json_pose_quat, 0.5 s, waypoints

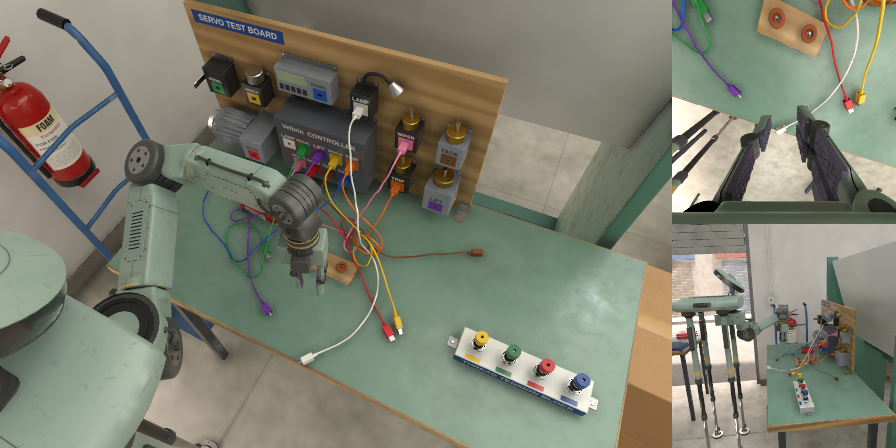R 498 -188 169, -8 -3 -100, 36 -93 0, 32. Base. Camera 160 -480 1008, 48 30 -83, 45 -89 -6
{"arm": {"position": [0.498, -0.188, 0.169], "rotation": [0.006, 0.983, 0.181, -0.042], "gripper": 0.032}, "base": [0.000, 0.000, 0.000]}

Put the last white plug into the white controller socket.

{"arm": {"position": [0.444, -0.216, 0.129], "rotation": [-0.007, 0.990, -0.132, -0.043]}}
